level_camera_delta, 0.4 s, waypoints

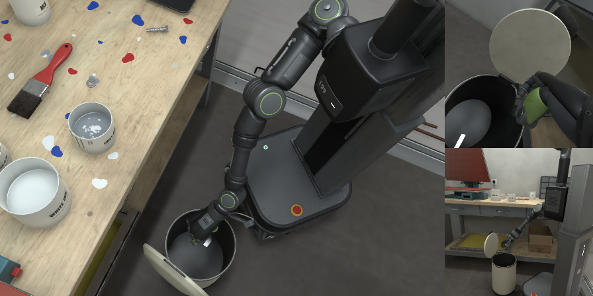R 92 1283 271, 0 100 0, -78 0 -62, 2, tips 18 36 97, 22 57 96, 7 50 65, -12 47 58, -26 45 54. Camera 1736, 11 90 41, 99 -12 0

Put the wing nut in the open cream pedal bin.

R500592500500500500499t500504498i500498499m500500500l500500500
